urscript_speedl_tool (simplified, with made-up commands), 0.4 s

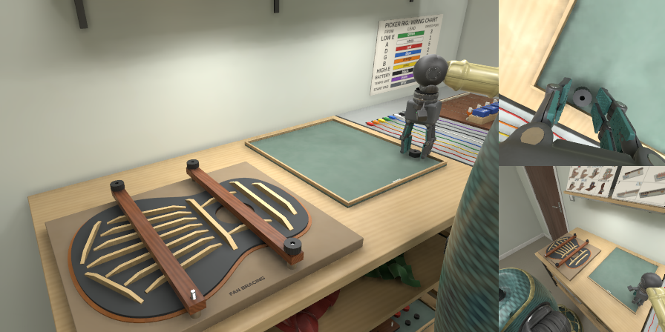R 489 467 1034, 0 100 0, -74 0 68, 47. Base. Camera 501, -1 45 90, 100 2 0

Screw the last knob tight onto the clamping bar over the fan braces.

speedl(in_tool([-0.001, 0.001, 0.001, 0.00, 0.00, 0.00]), a=5)
rq_move(255)
set_base([0.000, 0.000, 0.000])
